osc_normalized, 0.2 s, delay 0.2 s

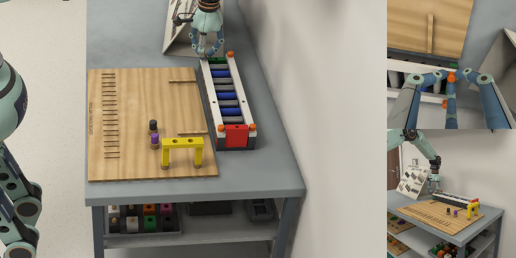R 621 138 931, -1 -1 -100, 33 94 -1, 19, tips 0 -18 145, 15 8 145, -15 8 145. Base. Camera 344 -1460 1951, 13 77 -63, 99 -11 6

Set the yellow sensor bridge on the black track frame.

[-0.019, -0.077, 0.139, 0.000, 0.001, 0.014, 0.67, 0.000, 0.000, 0.000, 0.009, 0.005, 0.005, -0.017, 0.009, 0.008, 0.000, 0.000, 0.000]
